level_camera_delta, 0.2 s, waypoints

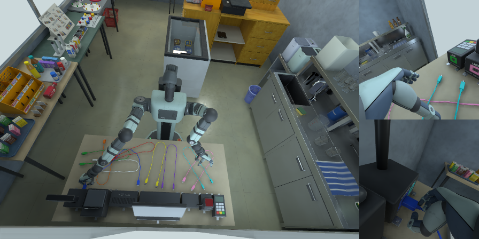R -518 1300 253, -2 90 -44, -100 2 9, 10, tips 15 23 90, 14 55 92, 5 37 64, -8 34 55. L 338 1201 397, -1 91 -42, -100 0 2, 81, tips 13 10 103, 18 -89 104, 3 -89 105, -11 -90 102. Base. Camera 1336, 10 83 55, 99 -12 0

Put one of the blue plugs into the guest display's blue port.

R499488506500500500498t500501500i500499500m500500500r500500500 L500500500 B500500500
